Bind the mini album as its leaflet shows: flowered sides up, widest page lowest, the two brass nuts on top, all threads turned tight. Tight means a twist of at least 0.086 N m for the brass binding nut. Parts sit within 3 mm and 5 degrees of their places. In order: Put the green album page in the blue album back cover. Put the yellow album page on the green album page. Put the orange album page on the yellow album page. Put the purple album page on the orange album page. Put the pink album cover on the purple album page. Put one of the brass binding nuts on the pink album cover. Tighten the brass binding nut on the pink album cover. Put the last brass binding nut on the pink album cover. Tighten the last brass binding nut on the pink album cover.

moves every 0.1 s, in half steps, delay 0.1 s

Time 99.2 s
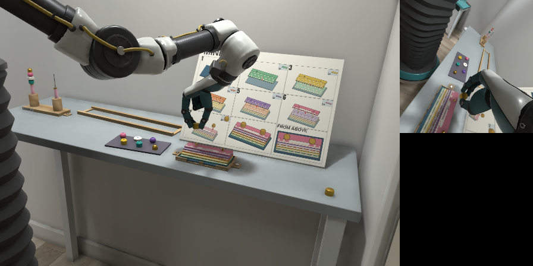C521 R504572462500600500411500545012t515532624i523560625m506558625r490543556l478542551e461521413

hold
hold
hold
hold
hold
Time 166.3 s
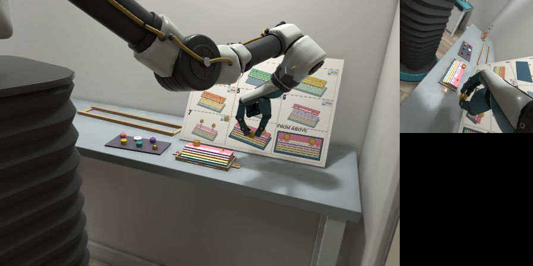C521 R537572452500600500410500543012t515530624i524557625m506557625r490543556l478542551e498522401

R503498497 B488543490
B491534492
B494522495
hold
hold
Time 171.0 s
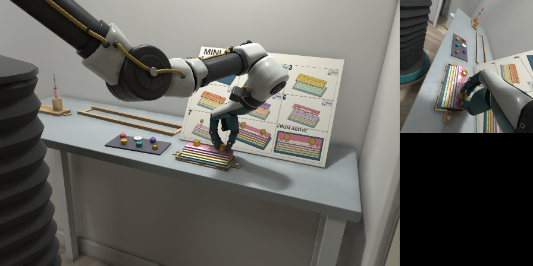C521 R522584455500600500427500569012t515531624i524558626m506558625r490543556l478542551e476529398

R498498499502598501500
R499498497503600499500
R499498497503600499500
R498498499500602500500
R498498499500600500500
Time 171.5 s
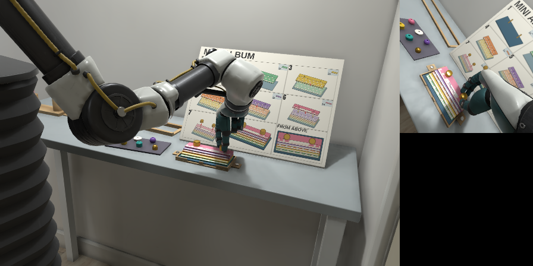C521 R522584454500600500498500600012t514531624i524558626m506558625r490543556l478542551e465542379

R498498499501602498500
R498498499501600498500
R499498497501602498500
R499498497500600500500
R499498497498600499500
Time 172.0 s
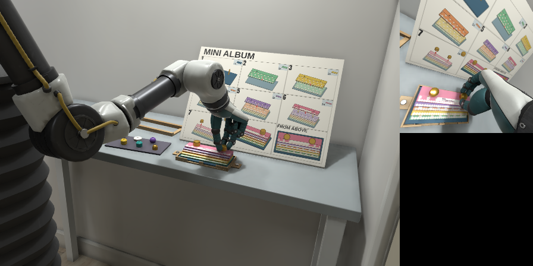C521 R522584454500600501574500568012t514531624i524558626m506558625r490543556l478542551e448550384

R498498499498600499500
R496498499499602497500
R496498499499602497500
R496498499498602499500
R496498499498600499500
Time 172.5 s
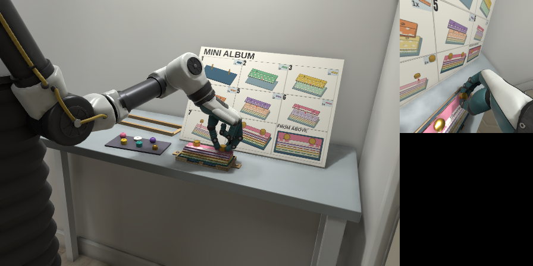C521 R522584454500600501598500482012t515531624i524558626m506558625r490543556l478542551e441547404

R496498499500600500500
R496498499500598500500
R496498499500598500500
R496498499499598502500
R496496499500594500500
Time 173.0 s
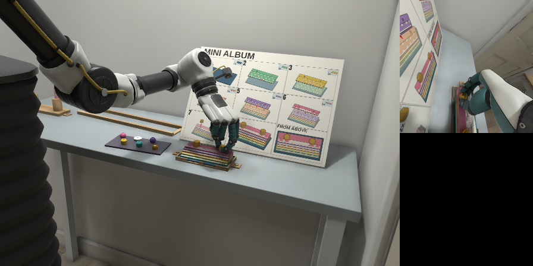C521 R522584454501600501559500420011t515531624i524558626m506558625r490543556l478542551e449537418

R496496499500564500500
hold
hold
hold
R496496500500498500500t501505499i499497499m500497499
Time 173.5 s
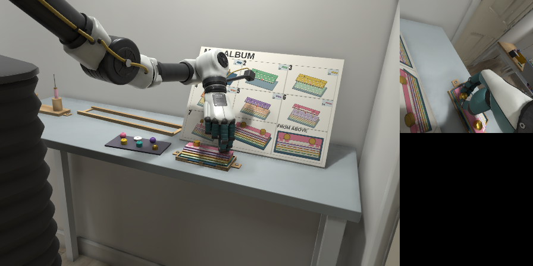C521 R522584454501600500519500402012t515531624i524558626m506558625r490543556l478542551e457526426

R497494501500496500500t500501500i500499500m500499500
R497494501500492500500t500498500i500502500m500502500
R497492501500486500500t500496500i500504500m500504500
R497492501500470500500t500491499i501512499m500512499r500499502l500499501
R497492501500450500500t500491499i500513499m500513499r500497503l501497503
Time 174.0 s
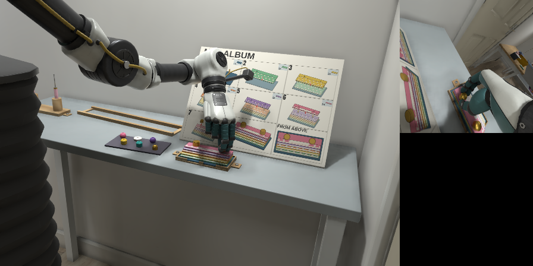C521 R522584454500600500524500403016t515529624i524560626m506560625r490543556l478542551e456527425

R496496499500418500500t500496500i500508500m500508500r500498506l501498505
R496496499501392498500r500499504
R497496497501378498500t500502501r500500503l500500502
R499494497499374497500i500499500r500500502l500500502
R501496498499374497500r500500502
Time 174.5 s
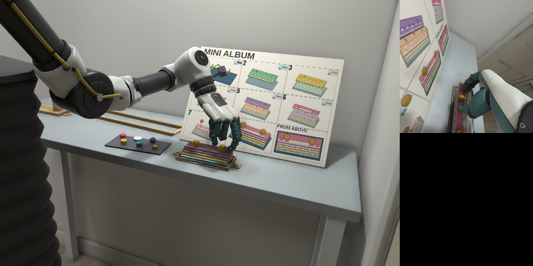C521 R521583454499600501581501441034t515522624i524571626m506571625r490540561l479539556e444542412

R500496500501376498500r500500502
R500498500500376500500r500500502l500500502
R500496500500374500500r500500502
R499496502503376499500r500500502
R497496501502382501500l501500501
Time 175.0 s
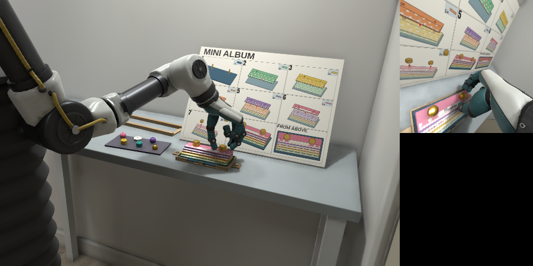C521 R522583454500600499591501542032t515523625i524571625m506571625r490540564l478539558e443551390

R497496501502382501500r500500501
R499496502501382503500
R499496502501382503500
R499494502501384503500
R499494502501386503500
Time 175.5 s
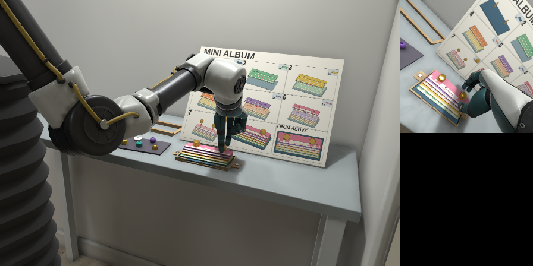C521 R522583454501600499514501599032t515523625i524571625m506571625r490540566l479539559e462544378

R499494502501386503500
R497494501501392503500
R497494501501406503500
R496496500499422502500
R496498500498432499500
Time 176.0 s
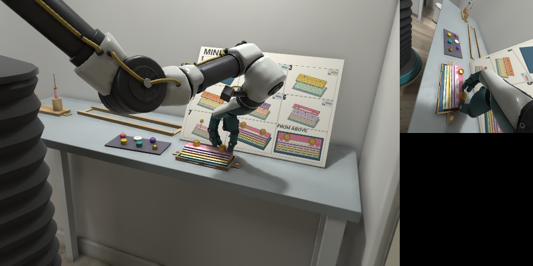C521 R522583454501600501426500567032t515523625i524571625m506571625r490540566l479539559e477527400

R494496500498448499500
R496494500500472500500
hold
hold
Rt500502500i500499500m500499500
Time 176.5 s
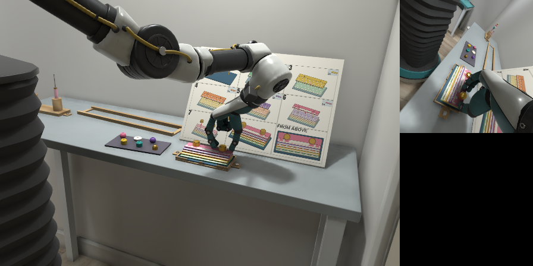C521 R522584455500600501409500542032t515523625i524571625m506571625r490540566l479539559e479519409

R495496496500502500500t500506500i500495500m500495500
R495496496500504500500
Rt500506500i500495500m500495500
R496496499500504500500t500505500i500495500m500495500
R496496499500506500500t500505500i500495500m500495500
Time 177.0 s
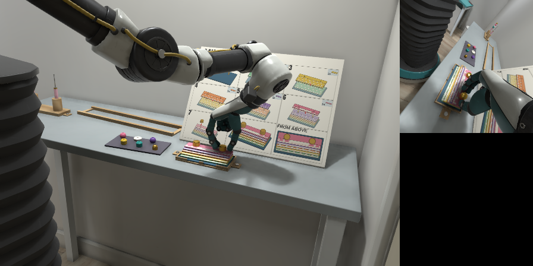C521 R522584454500600500410500544022t515529625i524566625m506566625r490540566l479539559e479521408

R496496499500506500500t500505500i500494500m500495500
R496496499500506500500t500500499i500494500m500495500
R496496499500510500500i500494500m500500499
R496498499500516500500t501507498i499498499m500498499
R496498499500522500500t501513497i499498498m500497498r500500498l500500498
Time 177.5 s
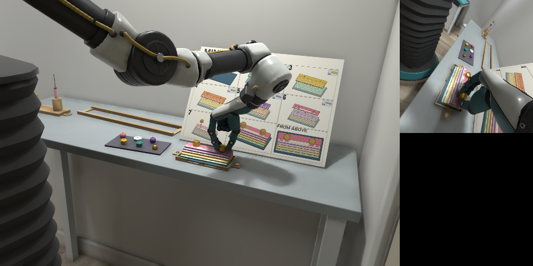C521 R522583454500600500413500549014t515530625i525559626m506561626r490540566l479539559e478522406

R498498499500536500500r500500497
R496498499500552500500i499497499l501500497
R496498499501572498500t502509498i499496499m499495498r500500497
R496498499501588498500t502509498i499495499m499494498r500500497l501501497
R496498500500598500500t502510497i499494498
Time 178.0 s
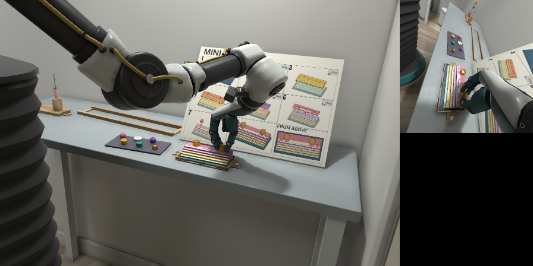C521 R522584454500600500436500577012t514534624i524560626m506562625r490540563l479539557e474532394

R497498501502600501500t502511497m500493498r500500497l500500498
R497498501502600501500i498494498l500500498
R497498501503600499500r500501497l500500498
R497498501501602498500l500501498
R497498501500600500500
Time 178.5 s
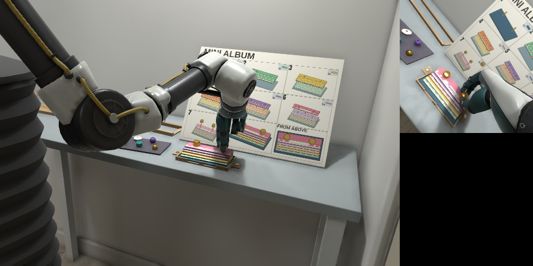C521 R522584454500600500522500598011t515534624i524560625m506561625r490541558l479540553e458546377

R497496501500600500500r499501498l500501499
R497498501500602500500
R498498499498600499500
R500498500498600499500
R500498500498600499500t501512496r500502499l500501499
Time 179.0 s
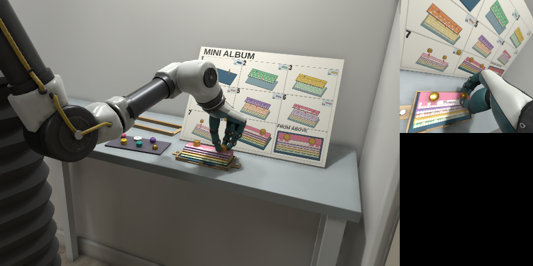C521 R522584454499600501583500556011t515534624i524560625m506561625r490542556l478541551e445551386

R500496500498602499500
R498496499498602499500
R498496499498602499500t500508498i499496499m500497499
R498498499498600499500t500509497m500496498
R498496499498598499500i499495498
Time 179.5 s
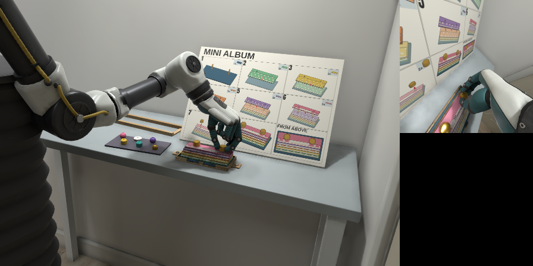C521 R522584454500600501594500466012t515533625i524560625m506560625r490543556l478542551e442545408

R498496499500600500500t500511497
R499496497500600500500t500512497i499494498
R499496497500600500500m500495498
R497496497500594500500
R497496497500564500500
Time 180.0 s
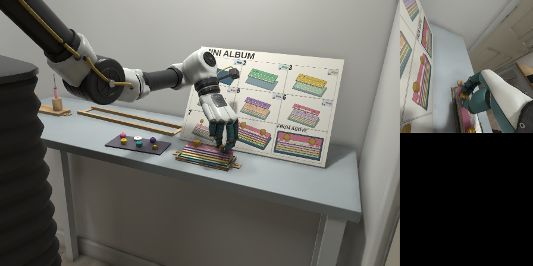C521 R522584454501600500545500411011t514533625i524559625m506560625r490543556l478542551e452533421

Ri499496499
hold
hold
R494494498t501507498i500498499m500498499
R494494498502494501500t499500500i500499500m499500500
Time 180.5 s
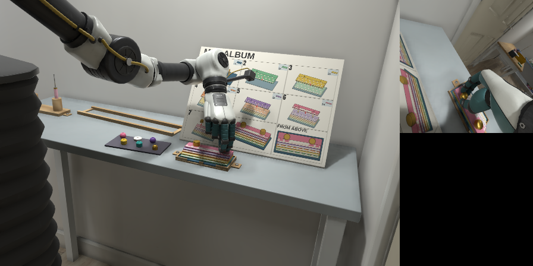C521 R522584454501600500519500402011t514533625i524559625m506560625r490543556l478542551e457525426

R494494498502490501500t500498500i500502500m500502500
R496496499500484500500t500496500i500504500m500504500
R496494500500470500500t500490500i500510500m501510500r500499502l500499501
R497494501500450500500t501491499i500510500m500508500r500496504l501498505
R497496501500418500500t501494499r500499505l500498504
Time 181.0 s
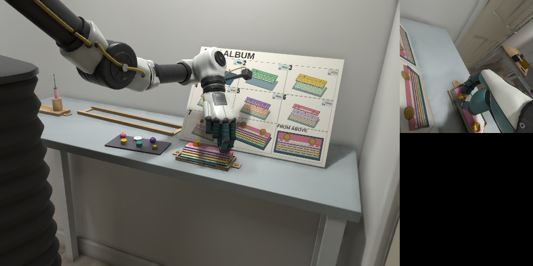C521 R522583454500600500529500404021t514528625i524563625m506565625r490543556l478542551e455529424

R498496499501392498500t501499500i500503500r500499503l501498506
R496496499501376498500r500501505
R497494497501374498500l501499504
R499496497499376497500
R501496498501374498500r500500502
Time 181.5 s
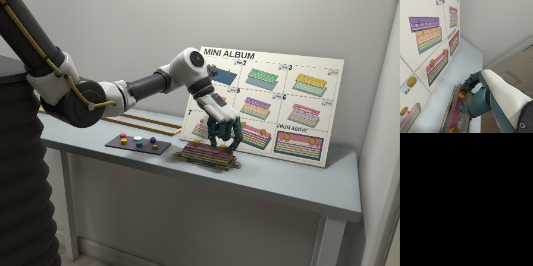C521 R521583454499600500592501460033t515522625i524571625m506570625r490541563l479539558e442545408

R499496502501374498500
R499496502503374499500
R499496502503376499500r500499501
R499496502502380501500
R499496502502382501500
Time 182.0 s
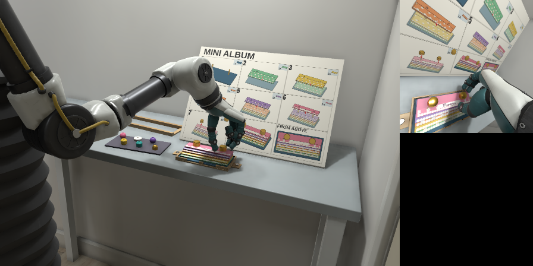C521 R522583453500600499574500568032t515523625i524571625m506570625r490541565l479539559e449550382

R499496502502382501500
R499496502502382501500
R499494502501384503500
R497494501501386503500
R497492501501384503500
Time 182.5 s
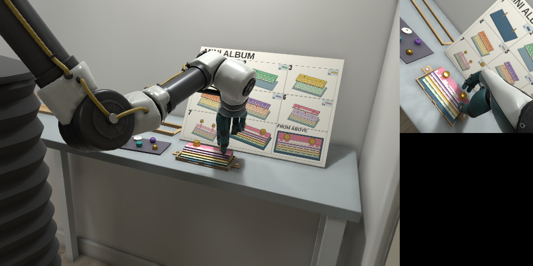C521 R522584454501600499494501600032t515523625i524571625m506570625r490540566l479539559e465542379

R497494503501392503500
R497494503499408502500
R496496500499422502500
R496496499500430500500
R496494499500448500500
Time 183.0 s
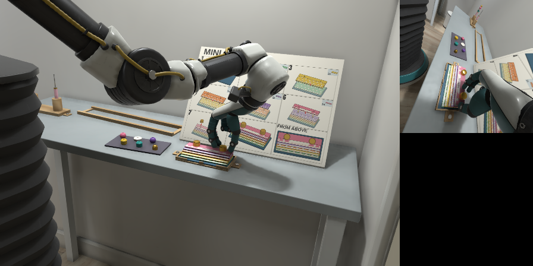C521 R522584454500600500418500557032t515523625i524571625m506570625r490540566l479539559e478524404

R496494500
hold
hold
R496494499500500500500
R496496500t500507499i500495500m500496500
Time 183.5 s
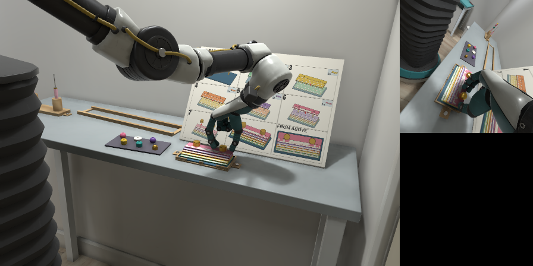C521 R522584454500600500410500543032t515523625i524571625m506570625r490540566l479539559e479520408

hold
R494498500500504500500t500506500i499495500m500496500
Rt500504500i499495500m500496500
R497496497500506500500t500503500i500495500m500496500
R496496499500506500500t500499500i500495500m500496500
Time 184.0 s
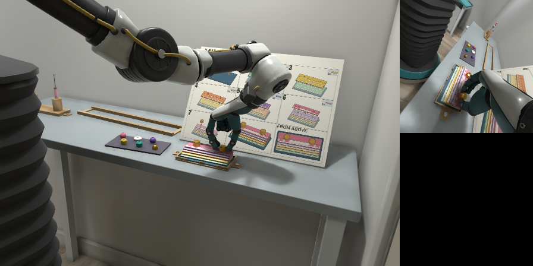C521 R522584454500600500410500544021t515529624i524565625m506565625r490540566l479539559e478521408

R496496499500506500500i500495500m500496500
R496496499500506500500i500495500m500496500
R498496499500510500500i500494500m500496500
R496498499500516500500i500499500m500495500
R498498499501524498500t500502500i500498499m501500500
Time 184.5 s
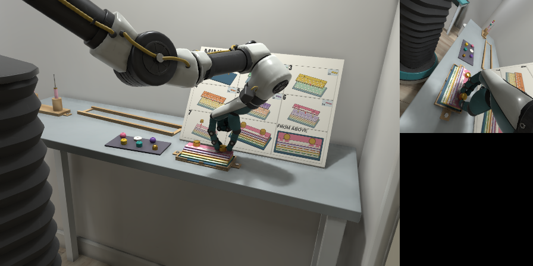C521 R522584454500600500413500549015t515528624i524558626m506560625r490540566l479539559e478522406

R499498497501540498500t501506499i499496498m500499499
R499498497500556500500t501511498i499494498m500497498r500500497l500501498
R496498499500576500500t501512497i498493498m499494497l501500497
R498498499500590500500i498493498r500500497
R496498499502600501500t501509497r500500497l501501497
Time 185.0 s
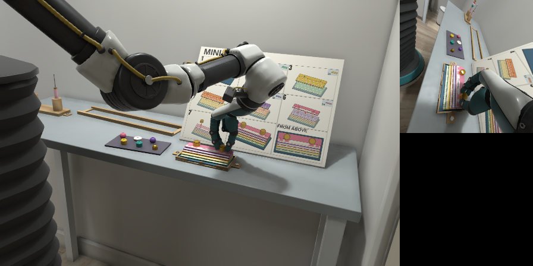C521 R522584454500600500437500578012t514531624i524558626m506559625r490540564l479539557e474532393

R498496499502600501500t502509497r500500497l501501497
R497496501501602498500
R497496501501600498500r500500497l500500498
R496498500501600498500
R498498499501600498500
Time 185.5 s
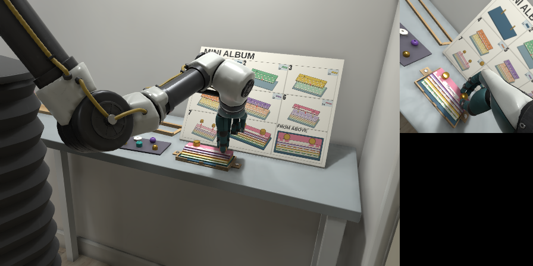C521 R522584454500600500524500597012t514531624i524557626m506559625r490540559l479540553e458546378

R498498499500602500500r500501498l500501498
R496498499500602500500
R496498499498600499500
R496498500498600499500t501509498i499493497r499501499l500501499
R496498500498602499500
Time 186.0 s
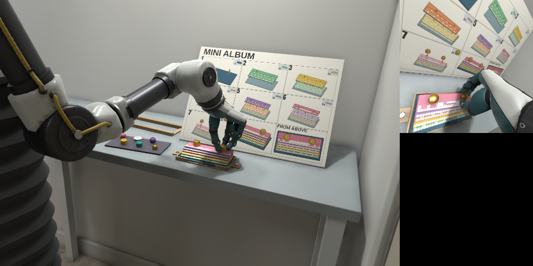C521 R522584454500600501589500546011t515531624i524557626m506559625r490541557l479541551e442551390

R496498500498602499500
R496498499497600501500r500502499
R496498499497602501500
R496498499497602501500
R496496500497600501500
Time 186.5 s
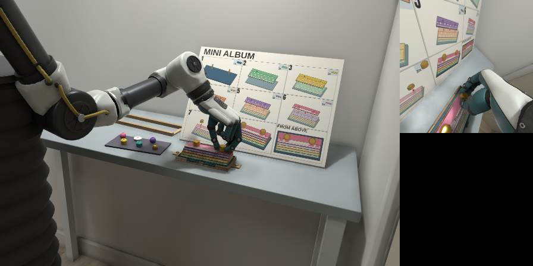C521 R522584454500600501596501471011t514531624i524557625m506559625r490543556l478542551e441547405

R496496500497600501500
R496496499500600500500
R498496499500598500500
R498496499500590500500
R496494499500556500500
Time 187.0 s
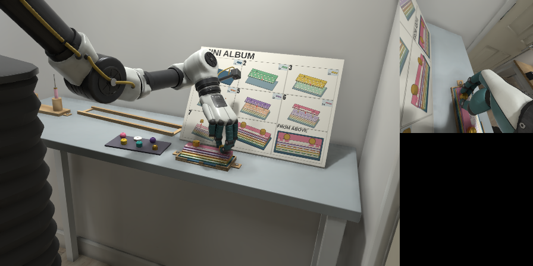C521 R522584454500600501542500409011t514531624i524557625m506558625r490543556l478542551e452532422

R496494499500522500500t502508498m500496499
Rt502506498i498495499m500497499
hold
Rt501506499i499496499m500498499
R496496500500498500500t500503500i500498499m500499500
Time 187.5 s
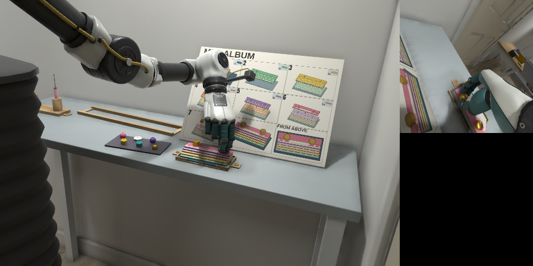C521 R522584454500600500519500402012t515531624i524557626m506558625r490543556l478542551e457525426

R496494500500496500500t499500500i501500499m500501500
R496492500500492500500t500498500i500503500m500503500
R496492499500490500500t500496500i500504500m500505500
R496494499500476500500t500491500i500513500m500511500r500499502l500499501
R496494499500458500500t500494500i499513499r500498506l500498505
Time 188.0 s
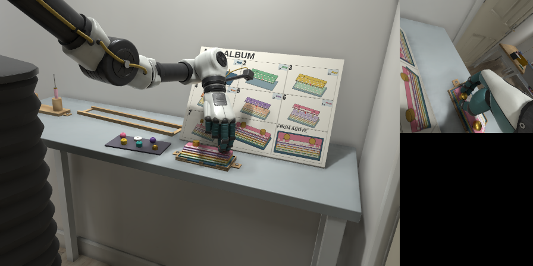C521 R522584454500600500523500403017t514528624i525560626m506562625r490543556l478542551e456526425

R496496499500428500500t501497500i499508500m500506500r500498504l500499504
R498494499501398498500r500497504l501499506
R498496499501380498500r500498504
R499494497501376498500i500499500l501499504
R499496497499376497500l500500502
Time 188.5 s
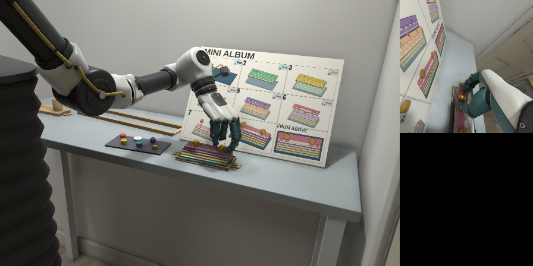C521 R521583454499600501584501445032t515523624i524571625m506570625r490539563l479539558e442544409

R499496497499374497500r500500502
R500498500501372498500m501500500l500500501
R500496500501372498500r500501501
R499496502502378501500r500501501
R497496501502380501500
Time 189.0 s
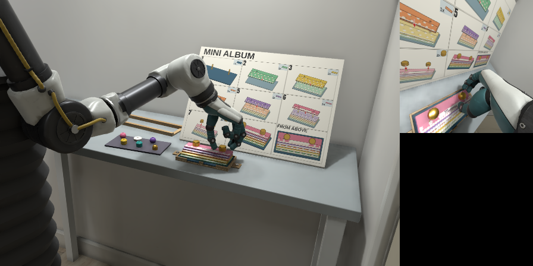C521 R522583454500600499593500536032t515523624i524570625m506570625r490539565l479539560e442551391

R499496502502382501500
R499496502502382501500
R499496502501382503500
R499496502501384503500
R499496502501384503500
